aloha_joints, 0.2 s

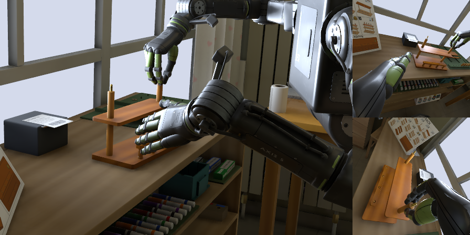R joints 83 81 -83 121 93 -51 -6, 415 -266 170, 3 3 -100, 71 70 5, 7, tips 15 35 124, 24 55 126, 6 59 126, -10 42 56, -22 41 51. L joints -5 51 11 122 103 -72 21, 335 201 159, -34 -75 -57, -93 37 7, 28, tips 56 -104 74, 26 -141 100, 4 -153 102, -18 -145 97, -40 -123 85. Torso joints 384. Base. Camera 372 1247 469, 0 -97 -26, -100 -1 6
[-0.094, 0.892, 0.193, 2.123, 1.795, -1.252, 0.362, 0.29, 0.056, -0.104, 0.074, 0.026, -0.141, 0.100, 0.004, -0.153, 0.102, -0.018, -0.145, 0.097, -0.040, -0.123, 0.085, 1.452, 1.417, -1.449, 2.117, 1.625, -0.893, -0.108, 0.07, 0.015, 0.035, 0.124, 0.024, 0.055, 0.126, 0.006, 0.059, 0.126, -0.010, 0.042, 0.056, -0.022, 0.041, 0.051, 0.384, 0.000, 0.000, 0.000]

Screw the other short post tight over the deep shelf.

[-0.093, 0.892, 0.193, 2.124, 1.795, -1.252, 0.362, 0.29, 0.056, -0.104, 0.075, 0.027, -0.144, 0.096, 0.004, -0.152, 0.103, -0.018, -0.145, 0.097, -0.040, -0.124, 0.084, 1.447, 1.420, -1.448, 2.253, 1.252, -0.950, 0.486, 0.00, 0.017, 0.046, 0.121, 0.022, 0.050, 0.124, 0.006, 0.053, 0.123, -0.010, 0.042, 0.056, -0.021, 0.041, 0.052, 0.384, 0.000, 0.000, 0.000]
